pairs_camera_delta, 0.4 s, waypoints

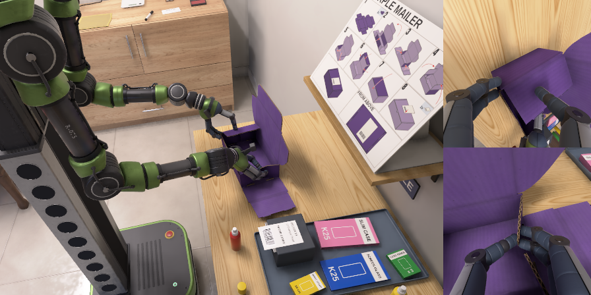R 145 85 1221, 77 40 50, 13 67 -73, 0, tips 0 -5 141, 12 12 145, -12 9 144. L 19 -65 1324, 56 70 45, 81 -35 -46, 56, tips 0 38 145, 12 -34 146, -12 -36 146. Base. Camera 945, -8 -73 -68

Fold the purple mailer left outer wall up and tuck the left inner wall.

R: position x=-3 y=+9 z=+8 rotation rx=-0.1 ry=-1.2 rz=+0.7 thumb thumb_x=+0 thumb_y=+16 thumb_z=-9 index index_x=+0 index_y=-19 index_z=-8 middle middle_x=+0 middle_y=-16 middle_z=-7 | L: position x=+4 y=+3 z=+4 rotation rx=-0.5 ry=+11.3 rz=+3.4 grip=-36 thumb thumb_x=+0 thumb_y=-16 thumb_z=-3 index index_x=+0 index_y=+15 index_z=-2 middle middle_x=+0 middle_y=+18 middle_z=-2 | base forward=+0 left=+0 turn_left=-0.1
